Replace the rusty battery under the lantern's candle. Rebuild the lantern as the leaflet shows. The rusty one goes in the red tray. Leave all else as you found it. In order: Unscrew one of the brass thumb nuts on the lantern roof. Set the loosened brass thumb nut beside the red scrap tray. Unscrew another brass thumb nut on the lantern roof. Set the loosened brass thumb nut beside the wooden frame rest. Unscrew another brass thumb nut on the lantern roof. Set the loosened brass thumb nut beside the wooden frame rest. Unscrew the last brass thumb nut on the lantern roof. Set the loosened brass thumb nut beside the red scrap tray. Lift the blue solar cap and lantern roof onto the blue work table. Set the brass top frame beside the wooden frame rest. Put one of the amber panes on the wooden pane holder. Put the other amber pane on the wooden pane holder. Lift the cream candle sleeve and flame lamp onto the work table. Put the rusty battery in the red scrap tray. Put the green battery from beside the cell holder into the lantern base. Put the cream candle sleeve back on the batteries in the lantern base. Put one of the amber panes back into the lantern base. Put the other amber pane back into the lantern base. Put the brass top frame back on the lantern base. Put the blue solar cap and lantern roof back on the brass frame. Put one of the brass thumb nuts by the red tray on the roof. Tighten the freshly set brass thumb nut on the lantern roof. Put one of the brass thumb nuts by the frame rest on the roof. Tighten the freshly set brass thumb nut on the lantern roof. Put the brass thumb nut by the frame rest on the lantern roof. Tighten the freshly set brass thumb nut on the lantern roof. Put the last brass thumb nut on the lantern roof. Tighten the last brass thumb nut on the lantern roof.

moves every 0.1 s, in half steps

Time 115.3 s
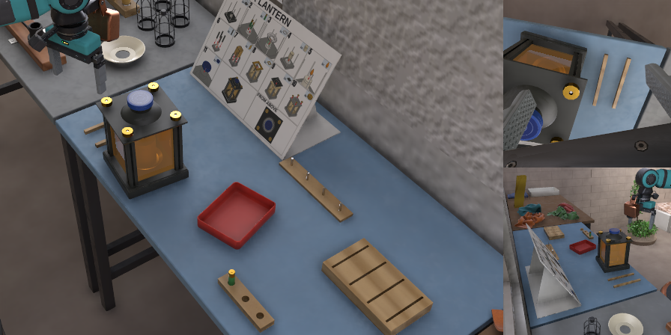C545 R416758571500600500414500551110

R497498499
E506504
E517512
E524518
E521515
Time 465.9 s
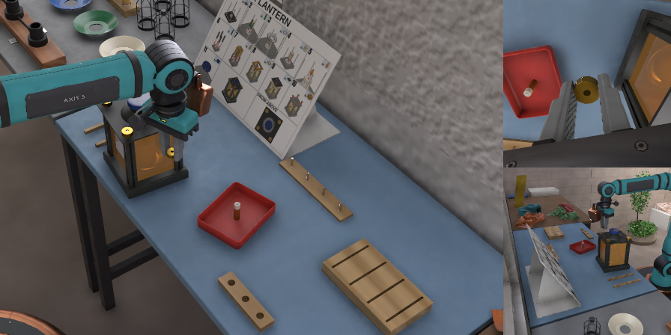C545 R468778538501600500411501546022

R496450554501368502500
R498458555501366502500
R498466557500366500500
R499472556500366500500
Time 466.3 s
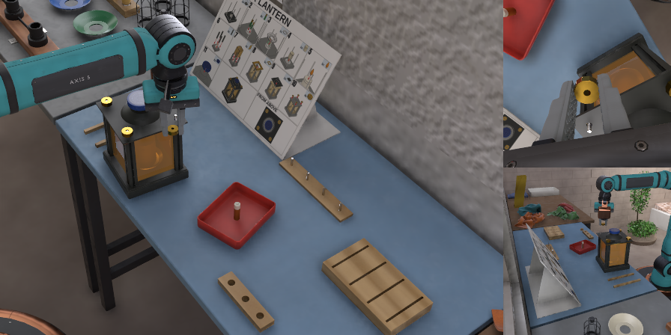C545 R468771548500600500404500472022

R499480554500366500500
R497486553500368500500
R499492553500372500500
R499496551500378500500
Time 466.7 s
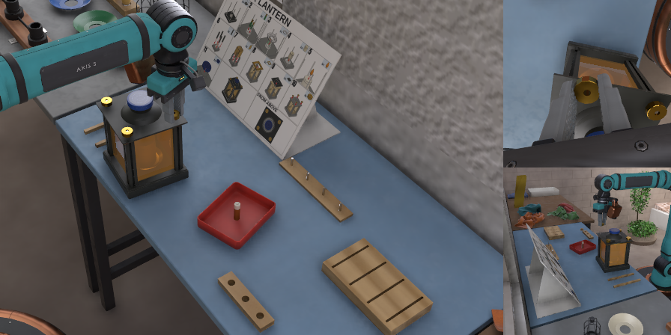C545 R468768557500600500450500413022

R497500548500386500500
R498504541500404500500
R497508529500426500500
R497508518500452500500
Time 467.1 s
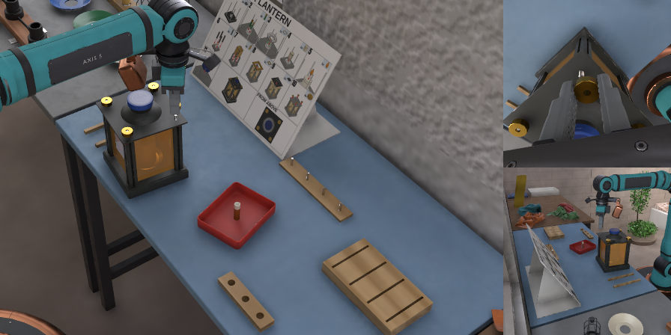C545 R468769564500600500507500400022

hold
R497502504
hold
hold
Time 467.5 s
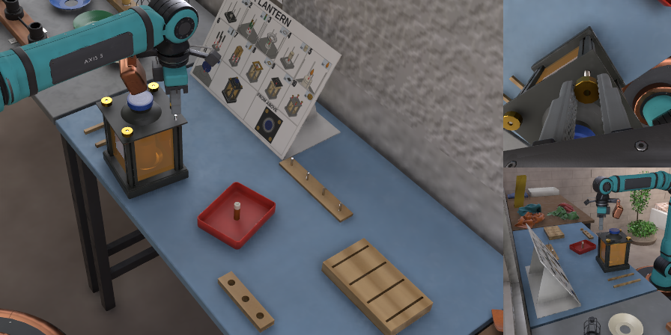C545 R468770565500600500518500402022

hold
R498510498
R498524498
R496532497
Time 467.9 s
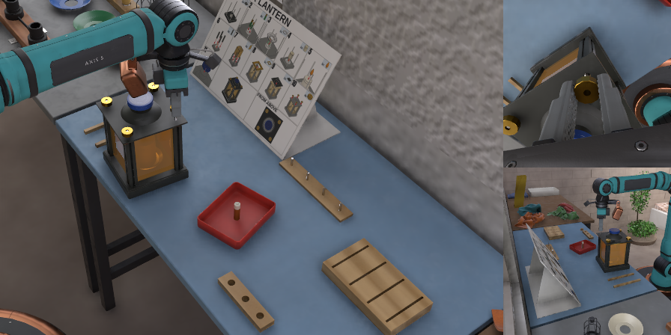C545 R468773565500600500517500402022

R496530499
R496522499
R498514500500506500500
R498506500500544500500
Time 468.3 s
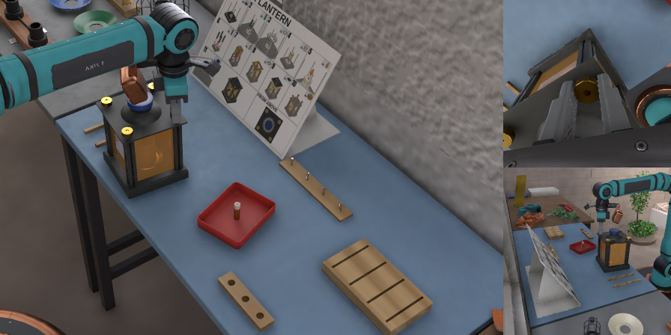C545 R468777565500600500516500401022

R498502500500588500500
R498500500500624500500
R498500500500638500500
R498500500500642500500
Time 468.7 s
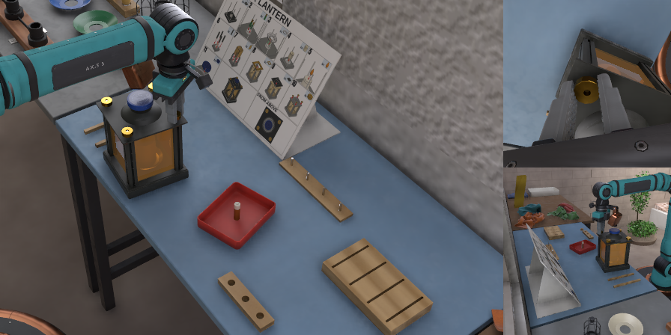C545 R468777565500600500450500413022

R499500498500642500500
R499500498500642500500
R499500499500642500500
R498500499500642500500
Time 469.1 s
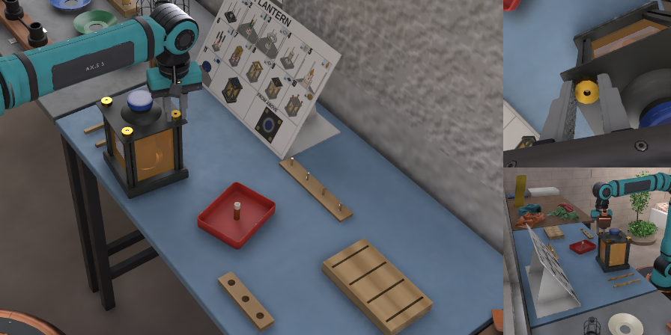C545 R468777565500600500403500477022

R498500499500642500500
R498500500500642500500
R498500500500642500500
R500500500500642500500
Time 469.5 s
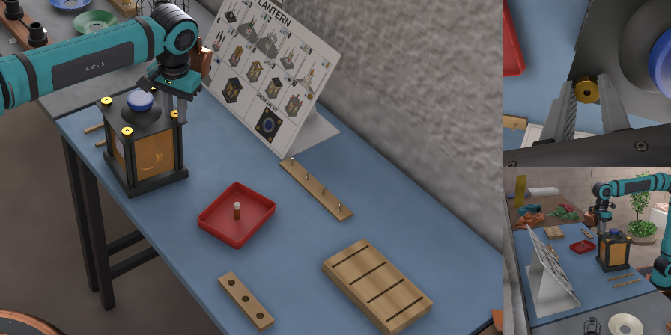C545 R468777565500600500416500555022

R500500500500642500500
R500500500500642500500
R498500499500642500500
R498500499500642500500
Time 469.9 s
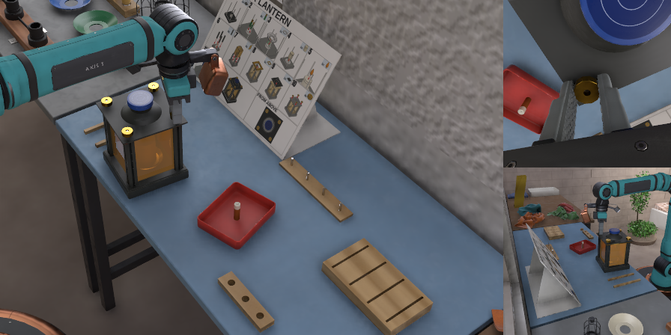C545 R468777565500600500483500599022

R498500499500644500500
R498500500500644500500
R500500498500642500500
R499500498500642500500
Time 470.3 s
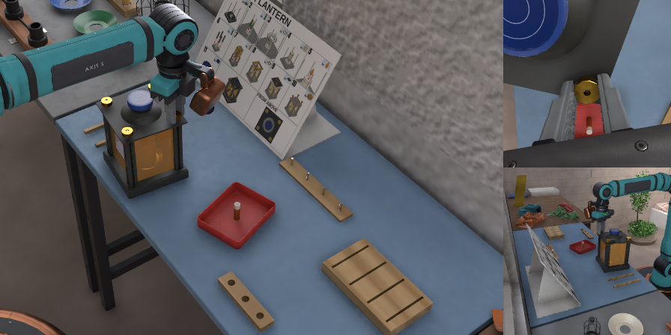C545 R468777565500600500561500580022

R499500498500642500500
R499500499500642500500
R498500499500642500500
R498500499500642500500
